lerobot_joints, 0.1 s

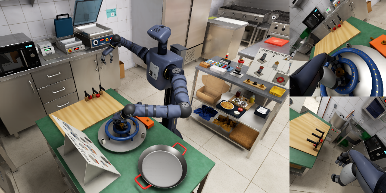R joints 136 103 -102 135 -94 89 -147, 362 -387 1097, 0 0 -100, 100 0 0, 36, tips 15 22 124, 21 72 125, 4 73 126, -13 73 122, -28 75 110. L joints 76 62 -76 93 109 -66 -46, 534 264 955, 0 1 -100, -31 95 1, 29, tips 19 -24 124, 24 -67 125, 7 -69 125, -9 -40 58, -22 -39 53. Torso joints 674. Base. Camera 854 1087 1819, -42 -69 -59, -86 51 2
{"right_j1.pos": 136.2, "right_j2.pos": 102.6, "right_j3.pos": -102.1, "right_j4.pos": 134.9, "right_j5.pos": -93.6, "right_j6.pos": 89.2, "right_j7.pos": -147.3, "right_grip.pos": 37, "right_thumb_x.pos": 14.7, "right_thumb_y.pos": 21.5, "right_thumb_z.pos": 124.2, "right_index_x.pos": 21.2, "right_index_y.pos": 72.3, "right_index_z.pos": 125.2, "right_middle_x.pos": 3.6, "right_middle_y.pos": 72.7, "right_middle_z.pos": 125.5, "right_ring_x.pos": -12.9, "right_ring_y.pos": 72.8, "right_ring_z.pos": 121.8, "right_little_x.pos": -27.9, "right_little_y.pos": 74.6, "right_little_z.pos": 109.7, "left_j1.pos": 76.4, "left_j2.pos": 61.9, "left_j3.pos": -75.6, "left_j4.pos": 93.4, "left_j5.pos": 109.4, "left_j6.pos": -65.7, "left_j7.pos": -46.4, "left_grip.pos": 30, "left_thumb_x.pos": 18.9, "left_thumb_y.pos": -23.9, "left_thumb_z.pos": 123.9, "left_index_x.pos": 24.3, "left_index_y.pos": -66.8, "left_index_z.pos": 125.1, "left_middle_x.pos": 6.5, "left_middle_y.pos": -68.9, "left_middle_z.pos": 124.7, "left_ring_x.pos": -9.1, "left_ring_y.pos": -39.6, "left_ring_z.pos": 58.3, "left_little_x.pos": -21.6, "left_little_y.pos": -39.3, "left_little_z.pos": 53.0, "t1.pos": 673.7, "forward.pos": 0.0, "left.pos": 0.0, "turn_left.pos": 0.0}

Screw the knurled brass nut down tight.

{"right_j1.pos": 136.2, "right_j2.pos": 102.6, "right_j3.pos": -102.1, "right_j4.pos": 134.9, "right_j5.pos": -93.6, "right_j6.pos": 89.2, "right_j7.pos": -147.3, "right_grip.pos": 37, "right_thumb_x.pos": 14.6, "right_thumb_y.pos": 21.6, "right_thumb_z.pos": 124.2, "right_index_x.pos": 21.2, "right_index_y.pos": 71.7, "right_index_z.pos": 125.2, "right_middle_x.pos": 3.6, "right_middle_y.pos": 72.7, "right_middle_z.pos": 125.5, "right_ring_x.pos": -12.8, "right_ring_y.pos": 72.8, "right_ring_z.pos": 121.8, "right_little_x.pos": -27.8, "right_little_y.pos": 74.8, "right_little_z.pos": 109.7, "left_j1.pos": 76.9, "left_j2.pos": 66.4, "left_j3.pos": -77.7, "left_j4.pos": 103.0, "left_j5.pos": 95.6, "left_j6.pos": -56.1, "left_j7.pos": -17.9, "left_grip.pos": 39, "left_thumb_x.pos": 15.9, "left_thumb_y.pos": -19.9, "left_thumb_z.pos": 123.9, "left_index_x.pos": 23.3, "left_index_y.pos": -73.8, "left_index_z.pos": 125.1, "left_middle_x.pos": 6.6, "left_middle_y.pos": -71.9, "left_middle_z.pos": 124.7, "left_ring_x.pos": -9.1, "left_ring_y.pos": -39.6, "left_ring_z.pos": 60.2, "left_little_x.pos": -20.6, "left_little_y.pos": -39.3, "left_little_z.pos": 55.0, "t1.pos": 673.6, "forward.pos": 0.0, "left.pos": 0.0, "turn_left.pos": 0.0}
